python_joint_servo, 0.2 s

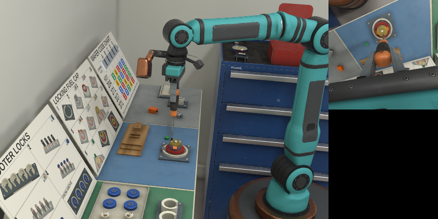R joints -8 -4 97 1 88 30, 606 75 1029, -1 1 -100, 39 92 0, 31. Camera 905 1481 1627, -17 -90 -41, -99 16 5
arm.servo_j([-0.132, -0.074, 1.694, 0.010, 1.533, 0.530])
arm.gripper.move(0.031)

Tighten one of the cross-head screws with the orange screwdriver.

arm.servo_j([-0.133, -0.079, 1.702, 0.008, 1.523, 1.150])
arm.gripper.move(0.022)
